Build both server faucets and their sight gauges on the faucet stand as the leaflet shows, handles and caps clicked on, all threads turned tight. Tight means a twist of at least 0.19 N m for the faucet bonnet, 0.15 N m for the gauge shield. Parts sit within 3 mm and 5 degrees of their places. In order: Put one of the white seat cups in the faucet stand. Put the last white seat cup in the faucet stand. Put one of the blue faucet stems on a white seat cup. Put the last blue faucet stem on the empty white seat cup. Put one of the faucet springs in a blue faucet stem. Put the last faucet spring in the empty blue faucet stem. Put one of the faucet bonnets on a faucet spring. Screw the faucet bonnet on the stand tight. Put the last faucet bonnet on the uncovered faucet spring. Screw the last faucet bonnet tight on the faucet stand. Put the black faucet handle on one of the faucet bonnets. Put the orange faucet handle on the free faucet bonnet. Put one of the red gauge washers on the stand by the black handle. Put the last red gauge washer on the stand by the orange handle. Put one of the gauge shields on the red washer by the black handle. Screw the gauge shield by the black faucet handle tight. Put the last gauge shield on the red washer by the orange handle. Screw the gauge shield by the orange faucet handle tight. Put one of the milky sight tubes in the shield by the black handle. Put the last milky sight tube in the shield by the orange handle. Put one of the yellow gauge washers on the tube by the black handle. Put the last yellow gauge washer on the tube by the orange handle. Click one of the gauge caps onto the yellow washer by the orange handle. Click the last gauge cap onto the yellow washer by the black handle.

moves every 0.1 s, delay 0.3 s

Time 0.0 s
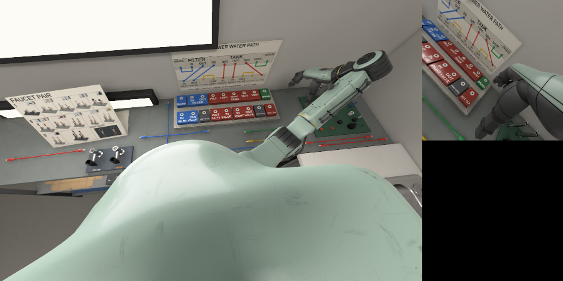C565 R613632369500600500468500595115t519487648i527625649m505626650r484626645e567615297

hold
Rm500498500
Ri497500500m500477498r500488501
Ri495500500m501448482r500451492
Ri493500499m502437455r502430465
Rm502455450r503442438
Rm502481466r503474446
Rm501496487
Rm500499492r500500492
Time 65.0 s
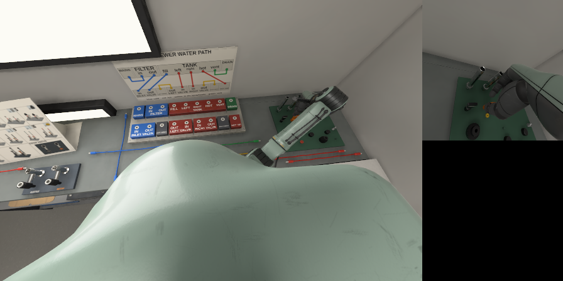C565 R622655361499600499544501590008t519537649i521575650m508552590r487549580e552636286

R547501504500506498500
R541503504500506498500
R529507503
R516513501501502499500
R506513501
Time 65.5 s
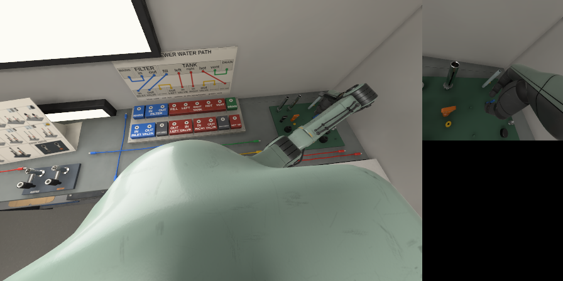C565 R652656363499600499556501583008t519537649i521575650m508552590r487549580e569618290

R501508501
hold
R499500500500500499500
hold
hold
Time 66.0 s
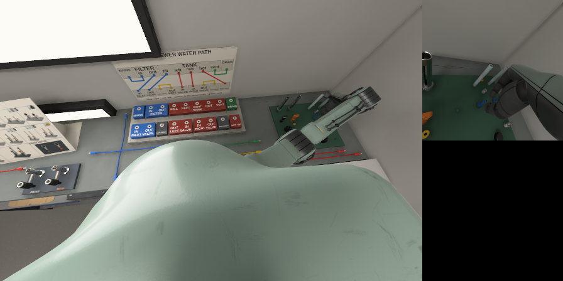C565 R661661364500600500560500580008t519537649i521575650m508552590r487549580e574611292

R501505502
R501510504
R501513504
R501513502
R500510501
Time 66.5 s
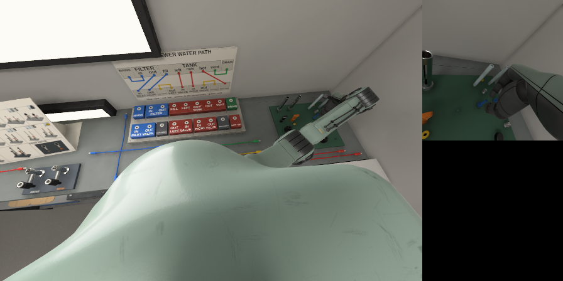C565 R661662364500600500560500580008t519537649i521575650m508552590r487549580e574611292

R500507500
R500504500
hold
hold
Rt500503500i500498500
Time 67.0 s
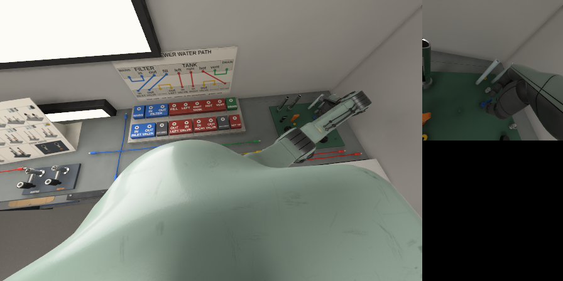C565 R661668365500600500560500580008t519537649i521575650m508552590r487549580e574610292

Rt500506500i501495500
Rt500506500
Rt500505500i501495500
Rt500505500i500495500
Rt500505500i500495500
Rt500501500i500497500
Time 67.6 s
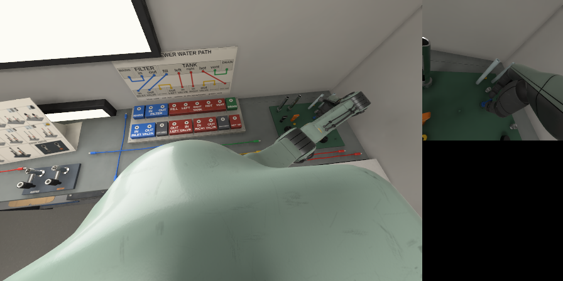C565 R661668365500600500560500580001t520542649i522571650m508552590r487549580e574610292

Rt500504498i501496498m500500499r500500499
Rt501506498i501495498m500499496r500500496
Rt501508498i501494498
Rm500500496r500500496
Rm500500496r500500497
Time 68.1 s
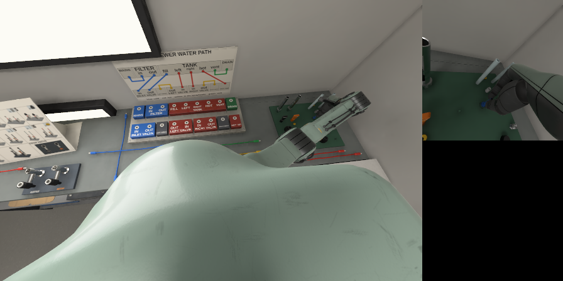C565 R661668365500600500560500580000t519544649i522567651m508552590r487549580e574610292

Rt501506498m500500496r500500497
hold
R500497500m500501498r500501498
R499493500
R499490500
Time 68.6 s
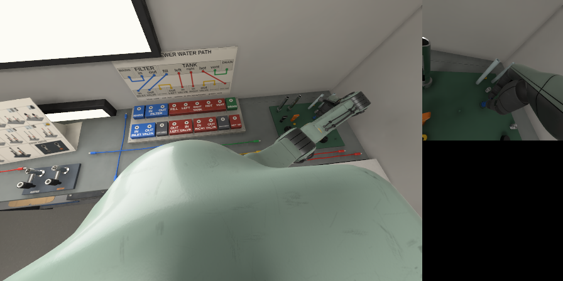C565 R661668365500600500560500580000t519546649i522567650m508552583r487549573e574610292

R499487499
R499478499
R496468500
R486464501
R476465500
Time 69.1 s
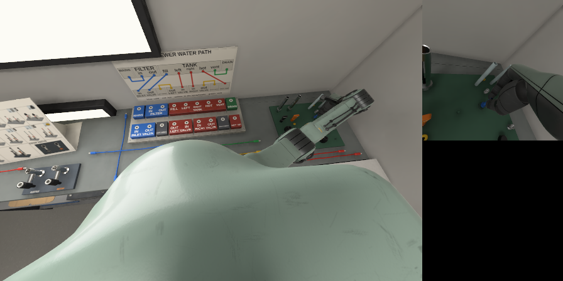C565 R661664365501600500560500580000t519546649i522567650m508553581r487550572e574611292

R466473501499497501500
R455484502500492501500
R447492501500490501500
R441497501500490501500
R437500502500491501500
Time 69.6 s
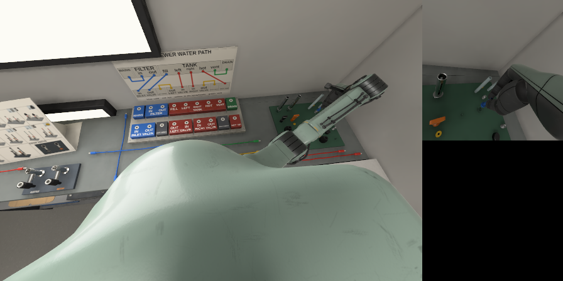C565 R652647365501600500559499581000t519546649i522567650m508553581r487550572e570616293

R435501502499491501500
R434501502499491501500
R434501502500491501500
R434501502500491502500
R434501501499491502500
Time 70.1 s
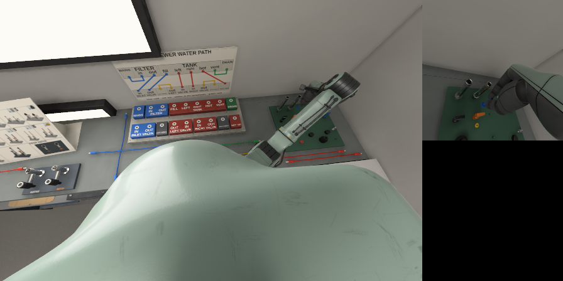C565 R620644366502600501544498590000t519546649i522567650m508553581r487550572e554633290

R434501500499491501500
R435501500500491501500
R435501499500491501500
R435501498500491501500
R435501497500491501500
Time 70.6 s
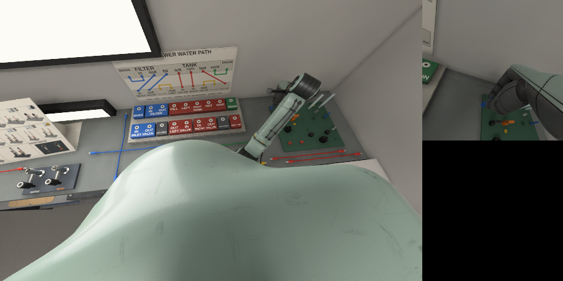C565 R584644367502600501529498596000t519546649i522567650m508553581r487550572e536644288

R434501496500491501500
R434501494499491502500
R435500493499491502500
R436500493500490501500
R436501492500488501500
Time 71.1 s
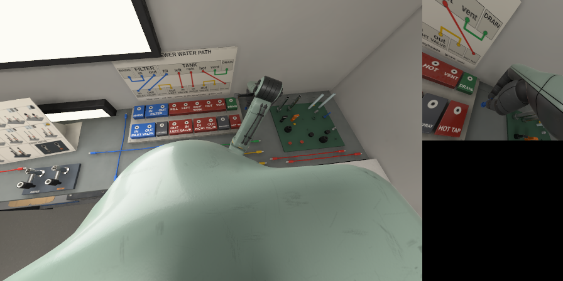C565 R549645366502600503513497599000t519546649i522567650m508553581r487550572e520651283

R435501490500488501500
R436500489500488501500
R436500488500488502500
R436501487500488502500
R436501486500488501500
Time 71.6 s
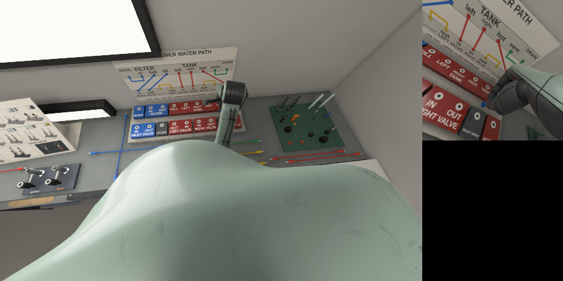C565 R514645362501600503494497600000t519546649i522567650m508553581r487550572e507655279

R436500485500488501500
R443500485500489501500
R466501491
R489501497500498502500
hold
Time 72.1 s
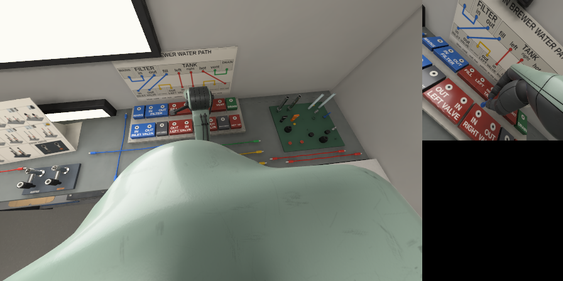C565 R479645355500600503472497596000t519546649i522567650m508553581r487550572e497657274

hold
hold
hold
R499500500
R499500501
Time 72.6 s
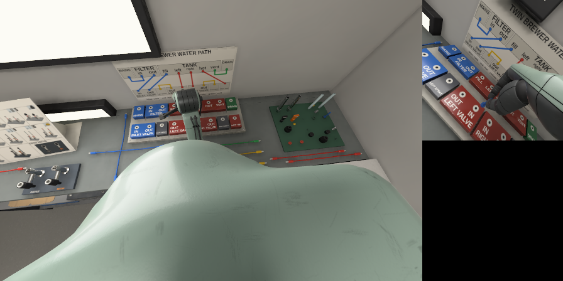C565 R470645352498600503467496594000t519546649i522567650m508553581r487550572e494657273

hold
hold
R495500498500499500500
R474500492500495500500
R451500485501491500500
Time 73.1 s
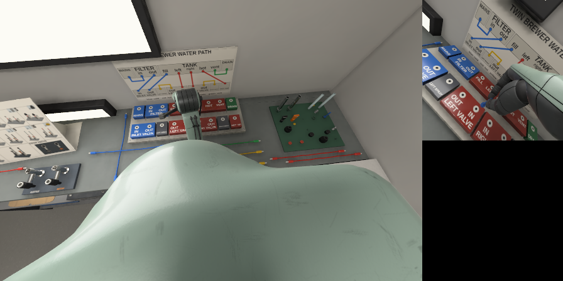C565 R470645353498600503467496594000t519546649i522567650m508553581r487550572e494657273

R439500481501489500500
R438500479500488500500
R439500479500488501500
R440500479501489501500
R440500478501489501500
